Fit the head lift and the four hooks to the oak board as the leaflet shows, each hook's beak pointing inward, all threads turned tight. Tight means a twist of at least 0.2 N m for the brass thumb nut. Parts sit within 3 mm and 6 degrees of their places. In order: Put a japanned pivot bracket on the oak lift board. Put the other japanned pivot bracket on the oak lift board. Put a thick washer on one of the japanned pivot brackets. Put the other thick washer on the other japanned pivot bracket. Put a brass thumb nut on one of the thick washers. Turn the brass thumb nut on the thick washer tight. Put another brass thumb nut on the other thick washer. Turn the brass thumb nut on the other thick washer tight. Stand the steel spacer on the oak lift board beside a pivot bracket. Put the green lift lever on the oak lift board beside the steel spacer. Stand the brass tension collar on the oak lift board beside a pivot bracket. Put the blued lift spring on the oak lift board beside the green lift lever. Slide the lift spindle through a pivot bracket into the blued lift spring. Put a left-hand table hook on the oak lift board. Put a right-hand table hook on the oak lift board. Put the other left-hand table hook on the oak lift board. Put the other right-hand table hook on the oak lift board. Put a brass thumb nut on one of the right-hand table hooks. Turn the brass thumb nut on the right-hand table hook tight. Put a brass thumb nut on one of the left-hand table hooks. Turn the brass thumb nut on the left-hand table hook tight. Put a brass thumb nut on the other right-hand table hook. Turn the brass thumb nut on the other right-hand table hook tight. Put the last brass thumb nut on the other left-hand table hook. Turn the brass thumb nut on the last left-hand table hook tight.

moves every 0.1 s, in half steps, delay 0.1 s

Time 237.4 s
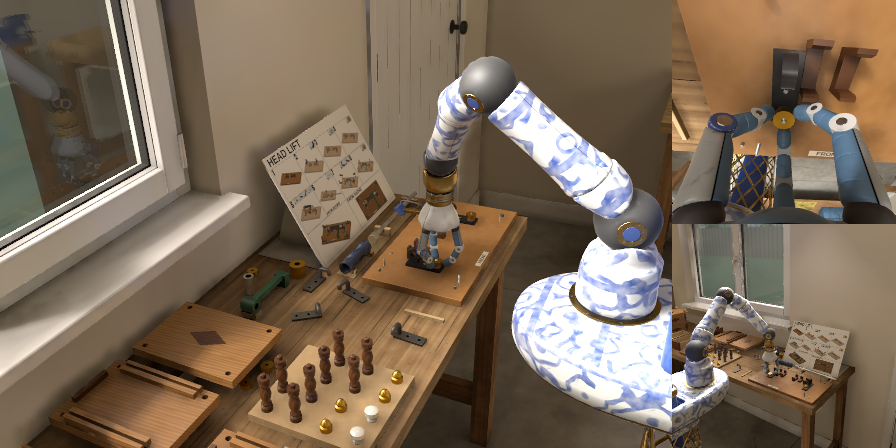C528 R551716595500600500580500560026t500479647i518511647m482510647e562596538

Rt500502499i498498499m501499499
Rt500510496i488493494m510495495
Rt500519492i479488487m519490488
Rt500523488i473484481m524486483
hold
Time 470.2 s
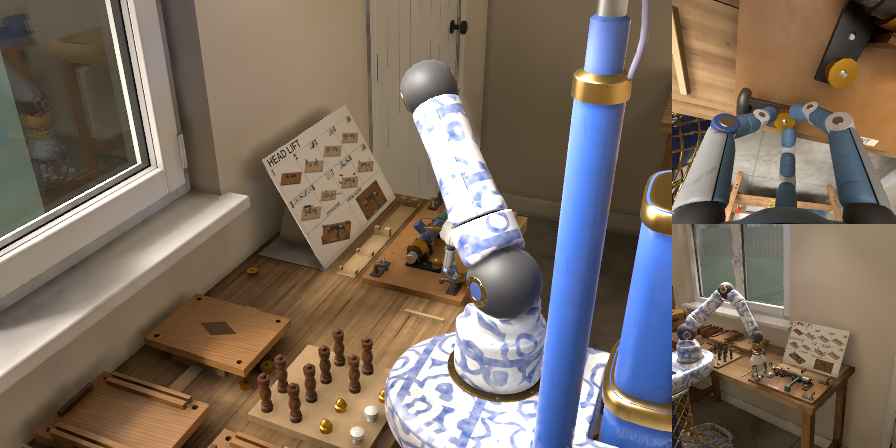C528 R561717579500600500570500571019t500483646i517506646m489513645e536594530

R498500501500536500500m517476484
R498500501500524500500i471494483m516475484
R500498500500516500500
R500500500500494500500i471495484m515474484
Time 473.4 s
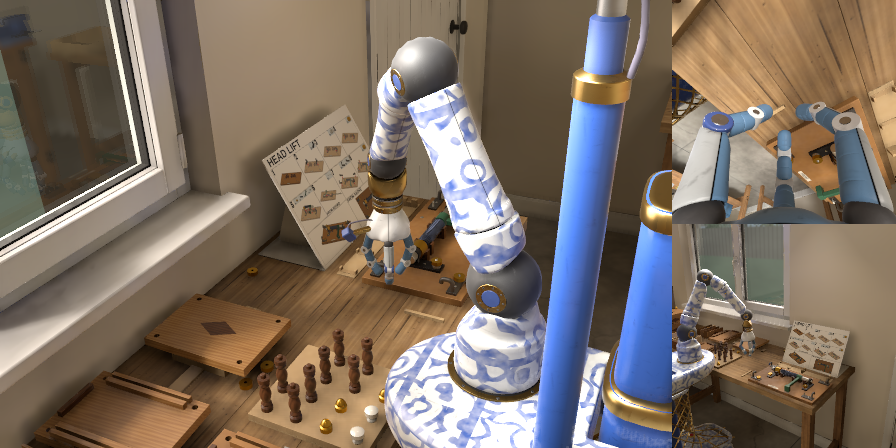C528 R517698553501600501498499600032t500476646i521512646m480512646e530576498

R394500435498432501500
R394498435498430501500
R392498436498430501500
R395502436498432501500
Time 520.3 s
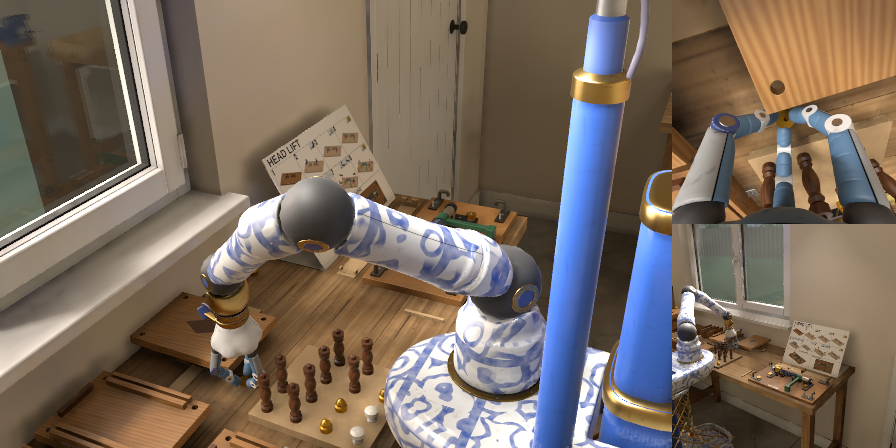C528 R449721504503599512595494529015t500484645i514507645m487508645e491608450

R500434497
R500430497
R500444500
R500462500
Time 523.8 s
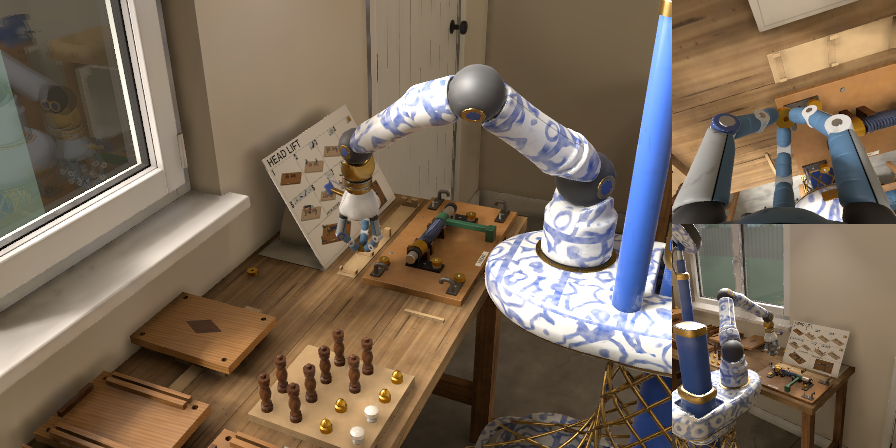C528 R509702595503599512596494529015t500484645i513508645m487508645e559598540

B494438500
B494439499
B494441499
B494442500
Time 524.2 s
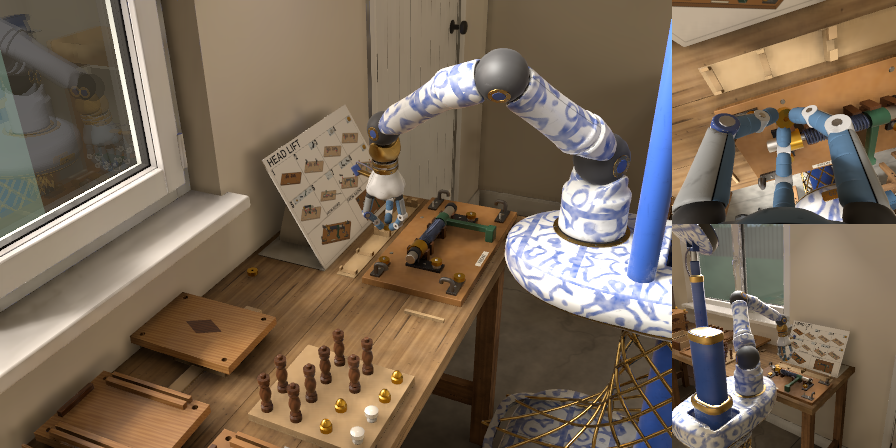C528 R525702618503599512596494529015t500484645i513508645m487508645e574598563

B494444500
B494446500
B495449500
B495451500
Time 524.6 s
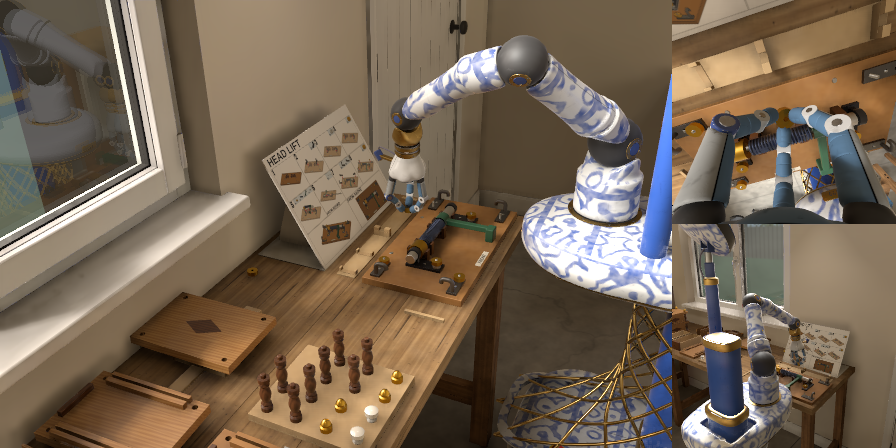C528 R539702639503599512596494529015t500484645i513508645m487508645e588598584

B495454499
B496458499
B496461500
Rm512493494 B496464500
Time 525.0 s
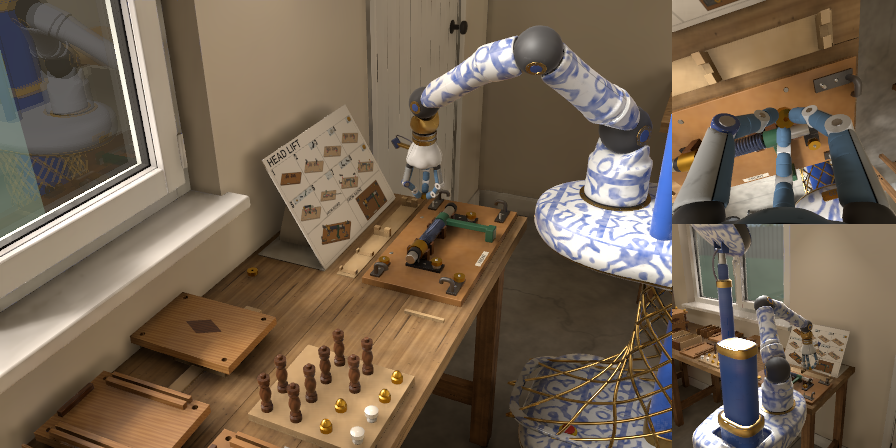C528 R551702657503599512596494528015t500484645i513508645m487508645e600598601

B497468500
B497472500
B497475500
B498479500
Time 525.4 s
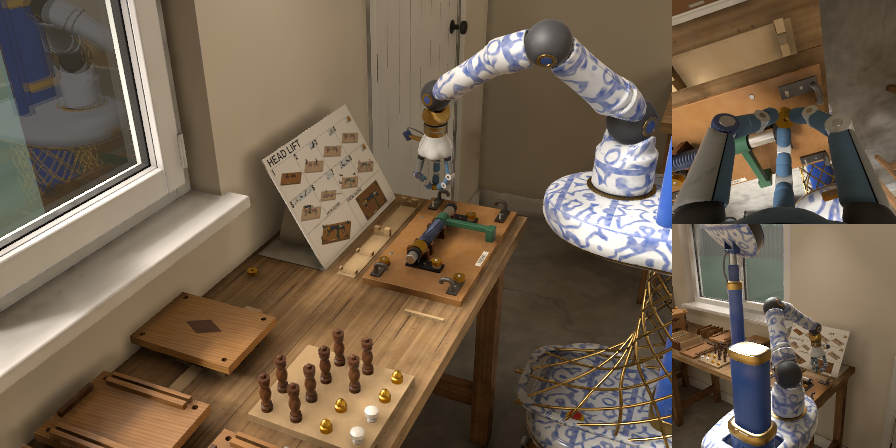C528 R558702669503599512596494528015t500484645i513508645m486508645e608598613

B499484500
B499488500
B499492500
hold
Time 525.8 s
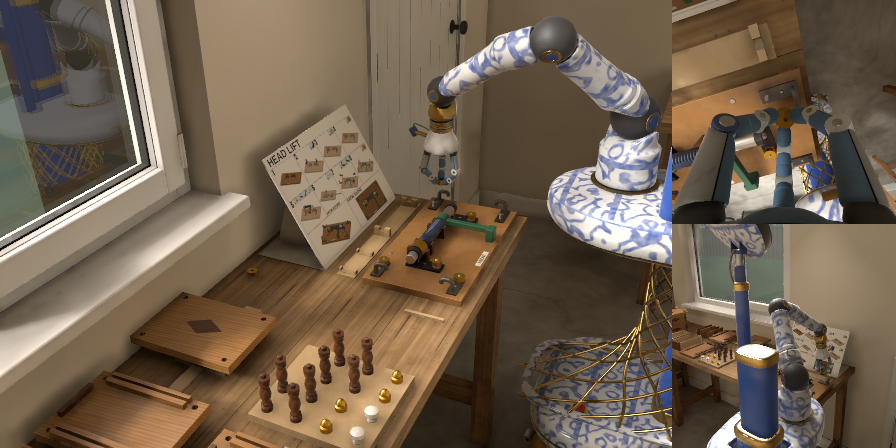C528 R562702675503599512596494528015t500484645i513508645m486508645e612598619

hold
hold
hold
R500500500499488498500i486493491
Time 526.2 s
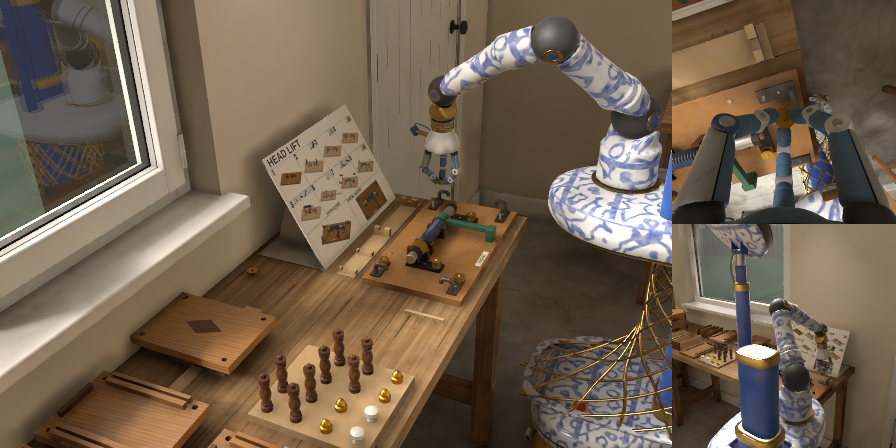C528 R563702676503599512596494528015t500484645i513508645m486508645e612598620

R499500498499474496500
R497500500498454491500
R496502498495436488500
R496502498494422487500
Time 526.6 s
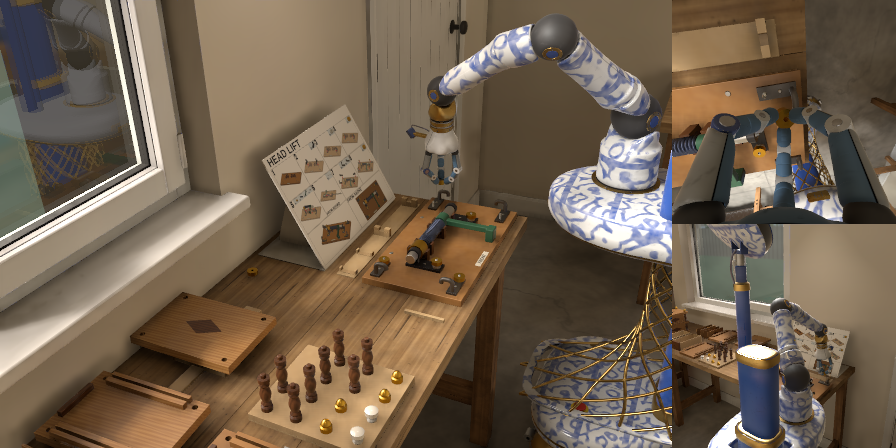C528 R563702675504599511588491547015t500484645i513508645m486508645e612597622

R494500500494412487500
R493502498491408486500
R495502497491410486500
R495502497490410488500
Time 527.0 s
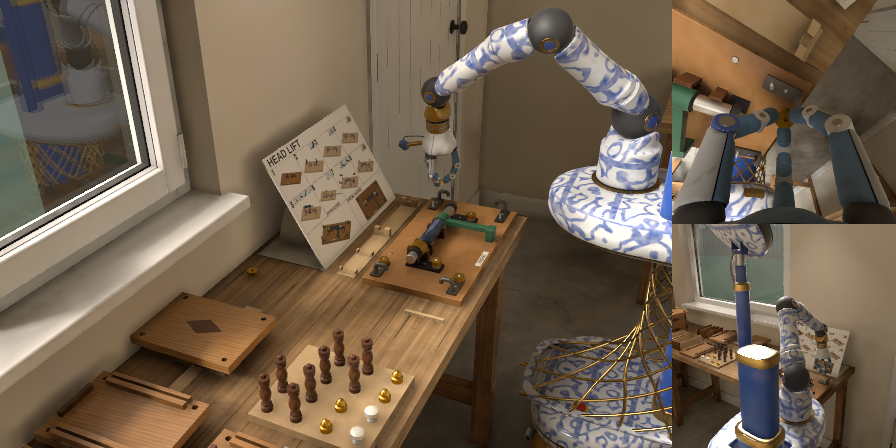C528 R562703675508599510540488591015t500484645i513508645m486508645e612595629

R495502497488408486500
R494502500488410486500
R493502498487410488500e495502525
R495502497484410487500
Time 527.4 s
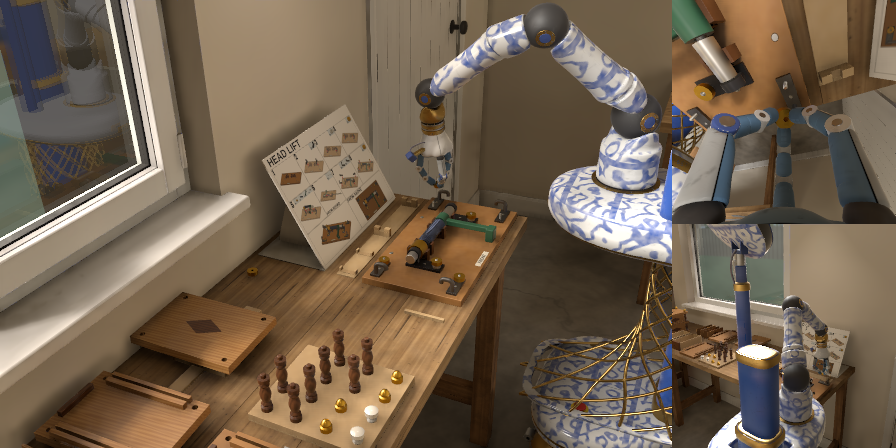C528 R561704674512599508471495596015t500484645i513508645m486508645e611595636

R495502497484410487500
R496502498484410490500
R495502497484408490500
R495502497483410489500
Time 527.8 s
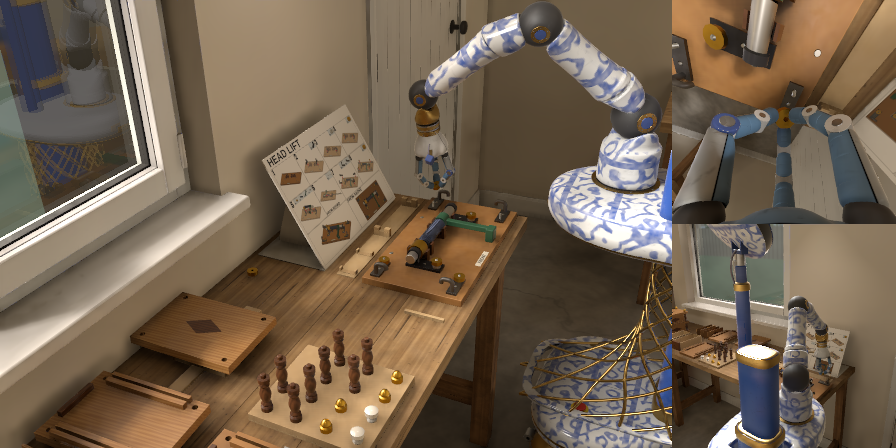C528 R559704673516599506417510555015t500484645i513508645m486508645e610595642

R493504498481410490500
R495504497479410491500
R495502497478410490500
R495502497478410490500
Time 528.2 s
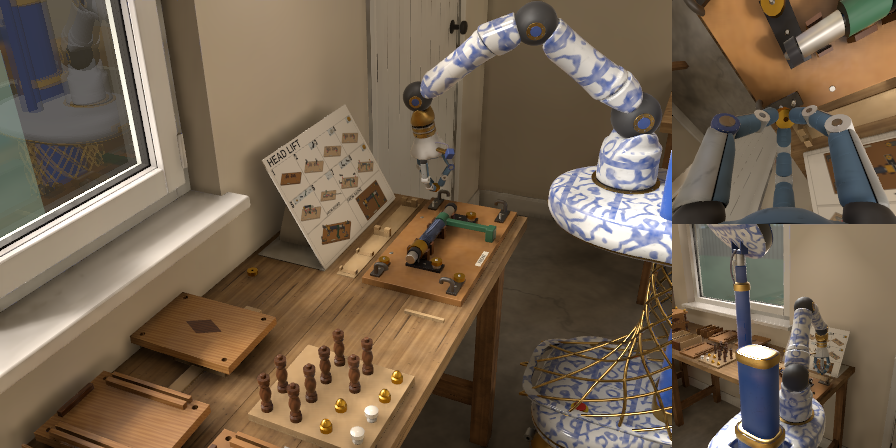C528 R558705672520598505403520487015t500484645i513508645m486508645e609596649

R493502498478410492500
R495502497478412492500e491512521
R495504497477412491500
R495504497474410491500
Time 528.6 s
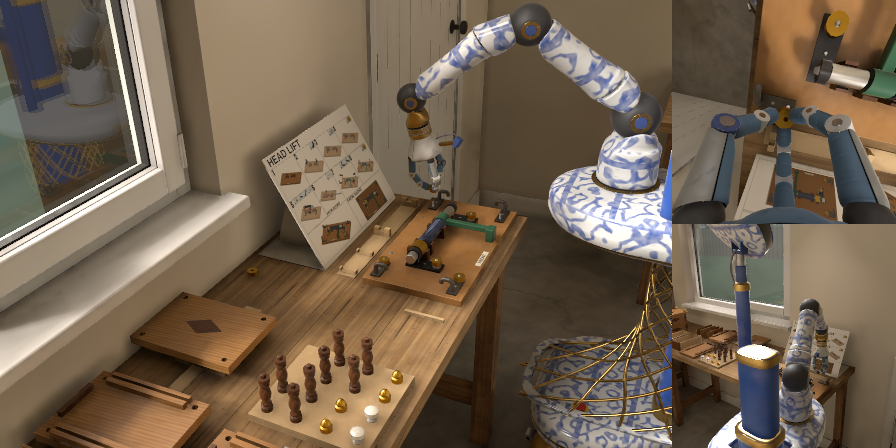C528 R557706672524597503436519426015t500484645i513508645m486508645e608599655

R496502498472410492500
R495504497472414495500
R493506498474418494500
R496510498478430495500
